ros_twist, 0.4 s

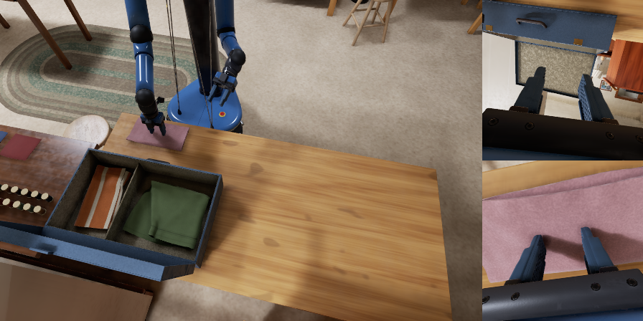R 649 23 28, 7 0 -100, -4 100 -1, 50. L 539 300 199, 93 -20 -31, 22 98 0, 47. Base. Camera 1314 622 1170, -46 -13 -88, -24 97 -1

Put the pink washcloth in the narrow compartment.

right_twist: {linear: {x: 0.001, y: -0.001, z: -0.014}, angular: {x: 0.00, y: 0.00, z: 0.00}}
right_gripper: {position: 0.050}
left_twist: {linear: {x: 0.000, y: 0.000, z: 0.000}, angular: {x: 0.00, y: 0.00, z: 0.00}}
left_gripper: {position: 0.047}
cmd_vel: {linear: {x: 0.000, y: 0.000}, angular: {z: 0.000}}
